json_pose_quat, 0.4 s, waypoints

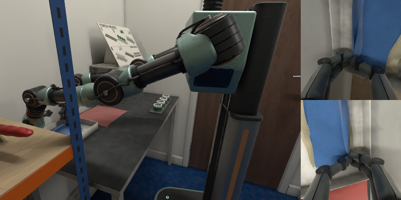R 721 -37 795, 31 12 -94, 94 -22 28, 0, tips 0 -6 142, 12 6 144, -12 6 144. L 761 153 796, 40 -6 -91, -90 19 -40, 0, tips 0 3 141, 12 -5 144, -12 -7 143. Base. Camera 181 679 1216, 12 -93 -34, -99 -14 3
{"right": {"position": [0.721, -0.037, 0.795], "rotation": [0.052, 0.764, 0.623, 0.158], "gripper": 0.000, "thumb": [0.000, -0.006, 0.142], "index": [0.012, 0.006, 0.144], "middle": [-0.012, 0.006, 0.144]}, "left": {"position": [0.761, 0.153, 0.796], "rotation": [0.139, -0.619, 0.757, -0.153], "gripper": 0.000, "thumb": [0.000, 0.003, 0.141], "index": [0.012, -0.005, 0.144], "middle": [-0.012, -0.007, 0.143]}, "base": [0.000, 0.000, 0.000]}

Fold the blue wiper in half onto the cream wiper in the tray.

{"right": {"position": [0.719, -0.038, 0.795], "thumb": [0.000, 0.015, 0.129], "index": [0.012, -0.011, 0.135], "middle": [-0.012, -0.011, 0.136]}, "left": {"position": [0.759, 0.153, 0.797], "thumb": [0.000, -0.016, 0.129], "index": [0.012, 0.012, 0.135], "middle": [-0.012, 0.007, 0.136]}}
